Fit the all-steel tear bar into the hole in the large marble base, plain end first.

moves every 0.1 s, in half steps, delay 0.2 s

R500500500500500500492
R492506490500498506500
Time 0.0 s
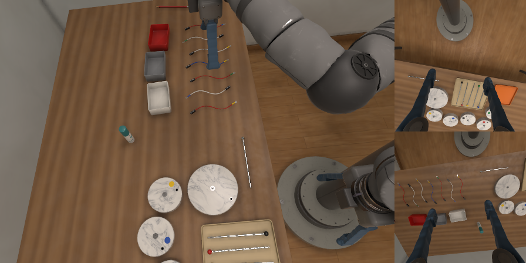C565 R503628371500600500510500401124e554584308 L571653270500600500511500401124e615595200

R482514476498494514483
R466526454496490526500
R453536437496484536492
R445542425494480544500
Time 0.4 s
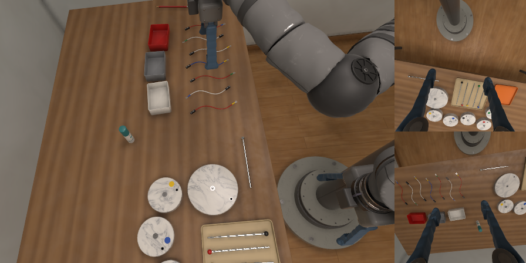C565 R501629368494600499513500401107e555587306 L571653270500600500511500401124e615595200

R443548417495478546500
R453540431494482538500e536596464
R470526454496488526500e518588486
Re502576506
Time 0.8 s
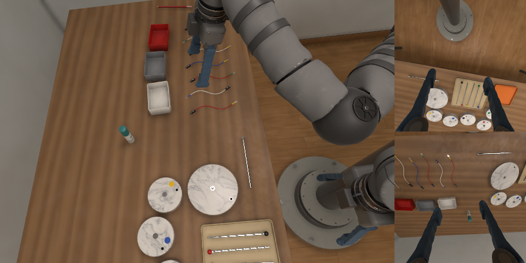C565 R492636356472596495523502403099e560601298 L571653270500600500511500401124e615595200

Re492570518
R492510486498494508491e496576520
R478524462498488520500
R471532448498484526500
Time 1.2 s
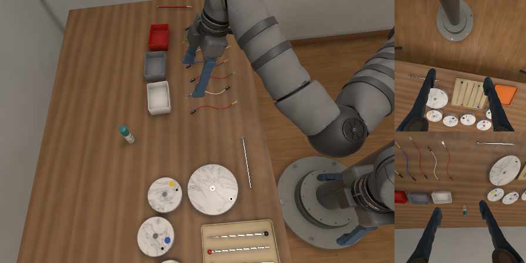C565 R490638353466594494525503403099e560613300 L571653270500600500511500401124e615595200

R478528456498486520500e520594514
R488516474e508572522
R490512482498492510492e502568530
R480526462498486518500e518598538
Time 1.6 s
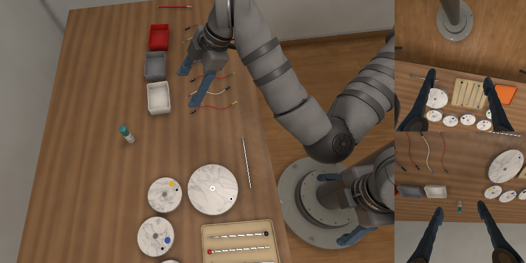C565 R487642347457590491532505405090e563628302 L571653270500600500511500401124e615595200

R471544436498476528492e537636556
R469560418498468534500
R475568408498462536491e569642559
R485572406500456532500e573626557
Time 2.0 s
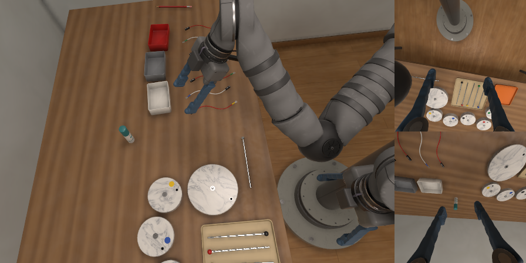C565 R483647340448584486540510409074e567645309 L571653270500600500511500401124e615595200

R497574408502454528492e571612561
R509576414506450520500e565600565
R523578422512450514491e559580557
R537576432516450506500e550562545
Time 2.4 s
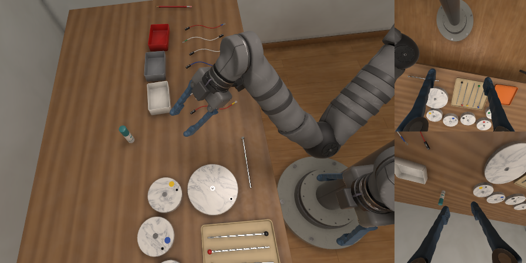C565 R481658326440576475558519421057e578663318 L571653270500600500511500401124e615595200

R549574443518450500492
R560568455522452492500
R568564467524454488492
R574560475526458482500
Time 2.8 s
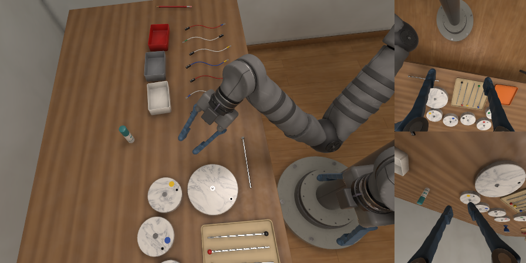C565 R488669316447578468576527441040e585672325 L571653270500600500511500401124e615595200

R576556485528460480500e493534590
R578550489530462478500e479530614
R580546495530462476500e458520652
R580542499530464476500e432500695
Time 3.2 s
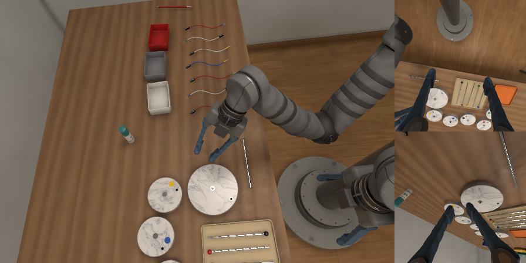C565 R499678312462587470589526463032e586678336 L571653270500600500511500401124e615595200

R584542505530466474497e414472711
R588542511532466472497e408446699
R592542517532466470497e412428661
R592538521534468468500e419420623
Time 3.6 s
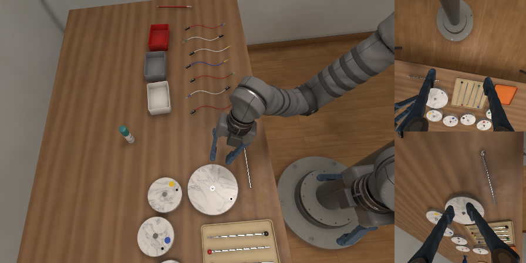C565 R512684312477595480597520485032e575676366 L571653270500600500511500401124e615595200

R586534523532470470500e429422589
R574526521528474474500e443434561
R556518517520480480500e458450538
R534510512
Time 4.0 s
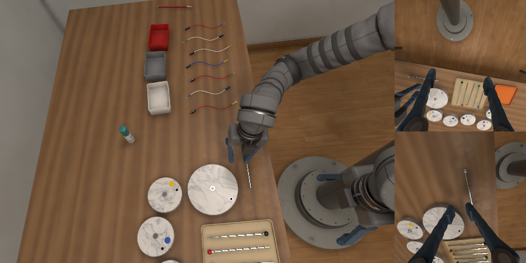C565 R524689314492599493600508502029e566667380 L571653270500600500511500401124e615595200

hold
hold
hold
hold
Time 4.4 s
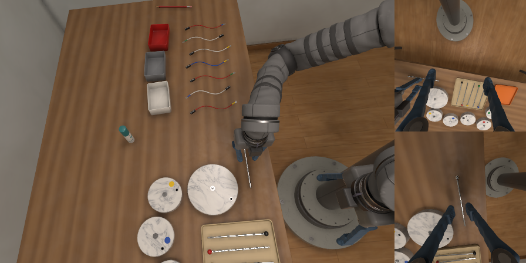C565 R530691316499600500600501509029e561661385 L571653270500600500511500401124e615595200

R500518498500502498500
R502538496500502498493
R504552494
R502552496500502500487
R500546498
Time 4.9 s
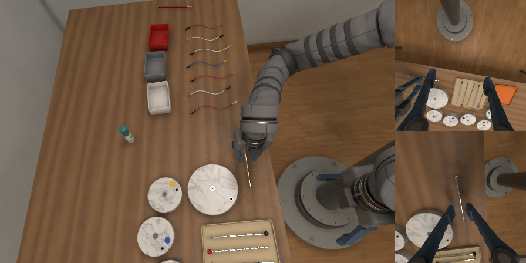C565 R530694315501600500600499508029e563664384 L571653270500600500511500401124e615595200

R500536500
R500526500
R500516500
R500510500
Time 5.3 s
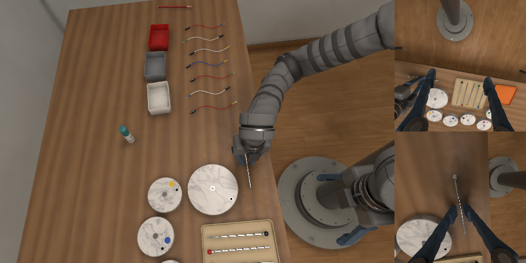C565 R530701315501600500600499507016e568669382 L571653270500600500511500401124e615595200

R500506500
hold
hold
R500504500500500500484
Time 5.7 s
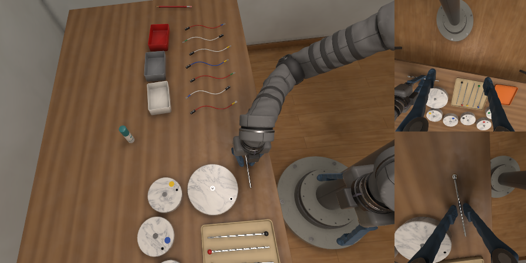C565 R530703315500600500600500507016e568669382 L571653270500600500511500401124e615595200

hold
hold
hold
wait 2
R500498500500498500500
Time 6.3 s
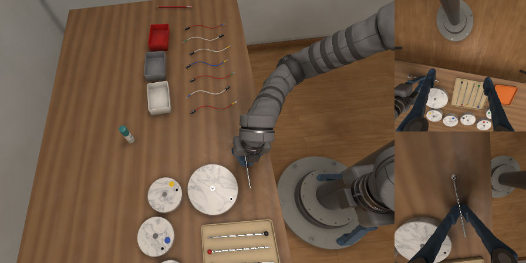C565 R530703315500600500600500507004e569669382 L571653270500600500511500401124e615595200

R500476498502494504500
R498450496504490508500
R492430490506482518500
R490424486508474526500
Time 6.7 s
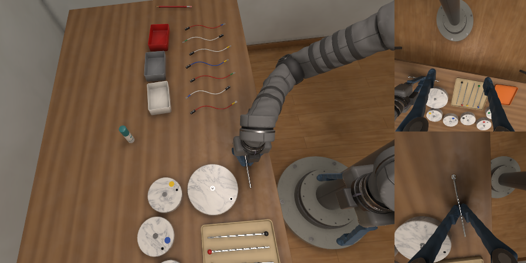C565 R530700315498600500600502510004e567668383 L571653270500600500511500401124e615595200

R488430482510468532500
R488440480510464536500
R486450480510464536500e460454502
R486456480510464536500e468460500
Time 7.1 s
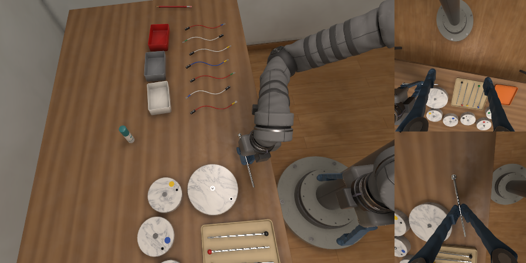C565 R528689312482598504595516525004e558659383 L571653270500600500511500401124e615595200

R486462480512464536500
R486466478512464536500
R486470478512462536500
R486472478510462536500
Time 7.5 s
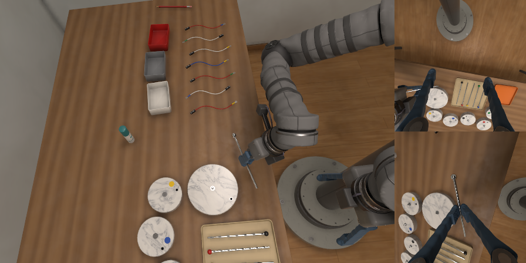C565 R526684310465594505586530542004e555655384 L571653270500600500511500401124e615595200

R488472478510462536500
R488472476510462538500
R488472476510464538500
R488474476510464538500e500498510
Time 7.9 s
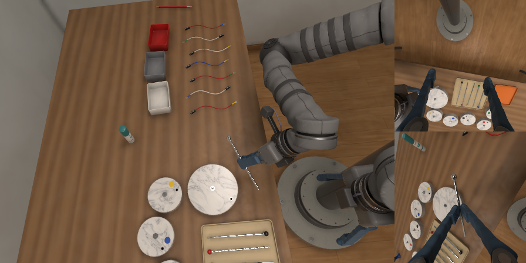C565 R524679306445583501566543562004e553652384 L571653270500600500511500401124e615595200

R488474476512464538500
R488476476512462538500
R488476476512462538500
R490478476510462536500
